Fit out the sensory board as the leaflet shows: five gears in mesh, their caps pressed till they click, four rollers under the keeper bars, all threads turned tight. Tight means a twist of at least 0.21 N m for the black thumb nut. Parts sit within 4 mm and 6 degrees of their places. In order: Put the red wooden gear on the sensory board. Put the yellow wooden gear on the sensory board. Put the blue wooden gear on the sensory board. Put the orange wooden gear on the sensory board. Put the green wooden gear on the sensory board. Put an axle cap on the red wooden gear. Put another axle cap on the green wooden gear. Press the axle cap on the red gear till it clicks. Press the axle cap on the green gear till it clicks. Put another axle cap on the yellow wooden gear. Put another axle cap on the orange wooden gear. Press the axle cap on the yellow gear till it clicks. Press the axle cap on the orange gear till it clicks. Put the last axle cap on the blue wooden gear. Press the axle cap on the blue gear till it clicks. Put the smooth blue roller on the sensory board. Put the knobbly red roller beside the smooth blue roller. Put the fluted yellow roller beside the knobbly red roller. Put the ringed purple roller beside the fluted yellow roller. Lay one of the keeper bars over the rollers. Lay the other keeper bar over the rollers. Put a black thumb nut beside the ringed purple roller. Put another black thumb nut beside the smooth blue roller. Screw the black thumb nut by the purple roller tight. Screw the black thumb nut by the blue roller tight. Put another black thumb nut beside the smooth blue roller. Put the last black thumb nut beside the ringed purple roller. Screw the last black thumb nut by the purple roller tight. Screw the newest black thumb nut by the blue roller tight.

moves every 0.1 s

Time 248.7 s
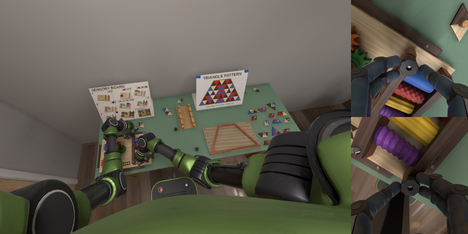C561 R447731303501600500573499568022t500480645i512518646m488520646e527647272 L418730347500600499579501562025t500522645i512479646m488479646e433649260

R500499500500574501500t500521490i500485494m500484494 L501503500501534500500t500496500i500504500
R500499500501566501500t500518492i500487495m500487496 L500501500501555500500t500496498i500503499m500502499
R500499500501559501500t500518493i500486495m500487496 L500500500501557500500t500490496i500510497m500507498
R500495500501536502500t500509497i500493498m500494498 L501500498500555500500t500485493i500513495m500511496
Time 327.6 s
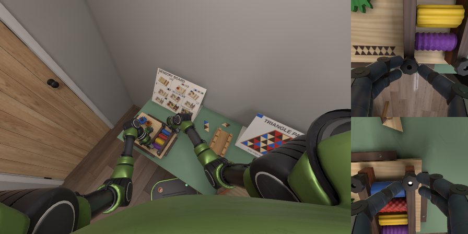C561 R493728355501600500592499460023t500480645i512519646m488521646e543650272 L449728326499600500586500449023t500521645i512482646m488481646e440650252

R499496499500426501500t500498500i500503500m500501500 L501497499500426500500t500501500i500496500m500497500
R499499500500424501500t500498500m500501500 L501500500501424500500
R500501500499423501500t500497501i500503501 L500502501501423500500t500501501i500497501
R501503499498423500500 L500504500501423500500m500498501
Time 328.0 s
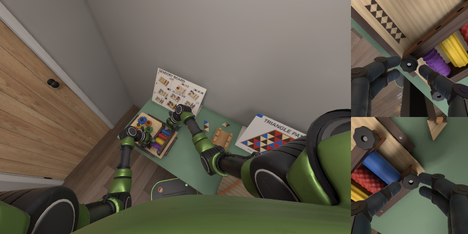C561 R493728356501600502590499544027t500478645i512521646m488522646e539646285 L449728327499600499595502532027t500523645i512479646m488479646e441651238

R501505498498429500500m500501501 L500506500502429499500m500499500
R501507498498438499500 L501508499503438500500m500499500
R501509498499447499500t500502500i500497500m500498500 L500509500503447500500t500497500i500502500m500503500
R500507499499475499500i500498499m500498499 L501507500502475501500t500497499m500502499
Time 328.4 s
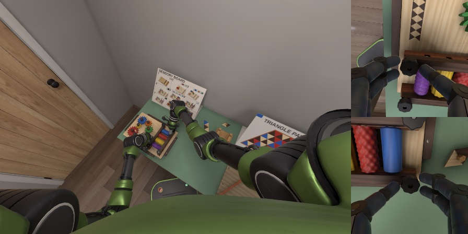C561 R493730356500600501534499594029t500477645i512522647m488522647e531639299 L449731327500600499545501589028t500523646i512478647m488478647e441651229

R500504499499508500500t500510497i500492498m500492498 L501504500501508500500t500490497i500507498m500508498
R500501499500536500500t500502500i500499500m500499500 L501501499501536500500t500483493i500513495m500513495
R501500499500554500500t500507498i500494499m500494499 L501500498500554500500t500479491i500516494m500515495
R501499499501565500500t500514495i500490497m500489497 L501500498501566500500t500481492i500514495
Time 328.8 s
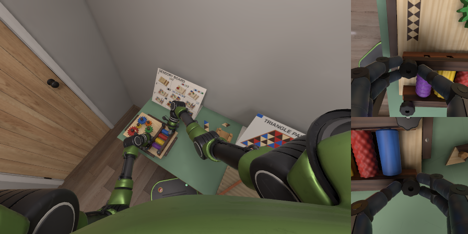C561 R493731355501600500555499584023t500480645i512519646m488520646e533641297 L449732327500600499565501576020t500519644i512482645m488483645e441651231

R501499499500573500500t500519492i500485495m500485495 L501499499500574500500t500481492i500514495
R500499499500577501500t500517492i500488495m500487495 L501499499500577499500
R500499498500578501500t500517494i500488496 L500499499500578499500
R500499498501577501500t500515494i500489496m500488496 L500499498499577499500
